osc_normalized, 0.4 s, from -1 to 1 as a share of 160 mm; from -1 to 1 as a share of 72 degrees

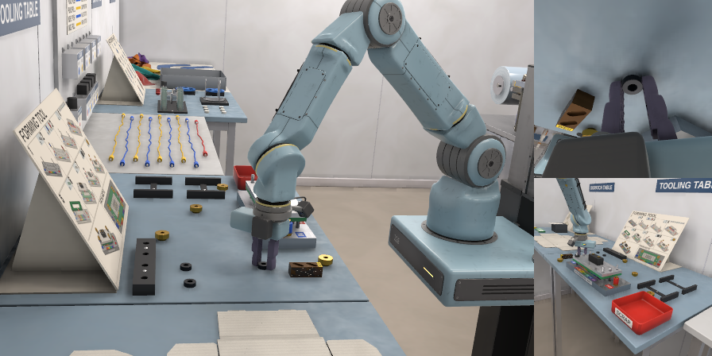R 534 201 14, 0 0 -100, 76 -65 0, 19. Base. Camera 748 1255 480, -18 -94 -27, -98 17 7

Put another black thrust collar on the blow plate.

[-0.010, -0.059, 0.263, 0.000, 0.000, 0.000, 0.99, 0.000, 0.000, 0.000]
